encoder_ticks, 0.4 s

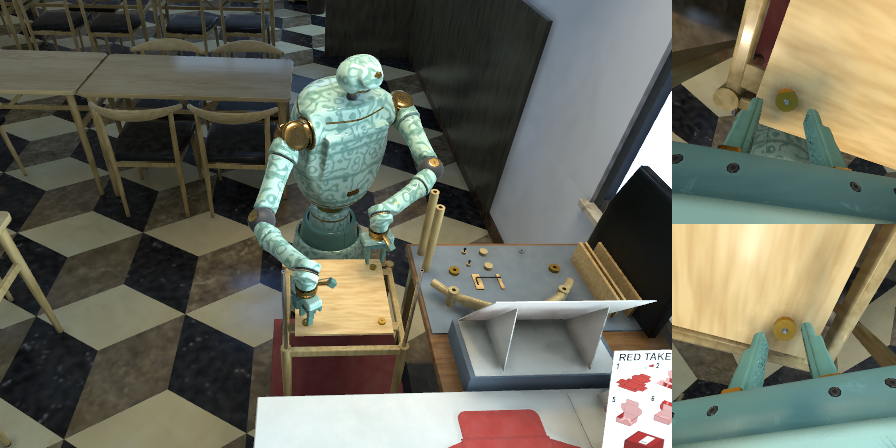R joints 44 43 -22 74 87 -119 134, 530 -447 760, 0 0 -100, 100 0 0, 36. L joints 81 -7 -97 73 101 -96 -89, 442 -101 768, 1 0 -100, -36 -93 0, 45. Torso joints 261. Base. Camera 1355 -956 1976, -62 45 -65, 56 83 5
2547,2534,1801,2889,3041,699,3577,36,2972,1971,947,2879,3198,953,1031,45,261,0,0,2048

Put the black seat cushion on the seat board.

2540,2621,1813,3000,3190,593,3495,36,3055,2158,935,3208,3258,913,1222,80,261,0,0,2048
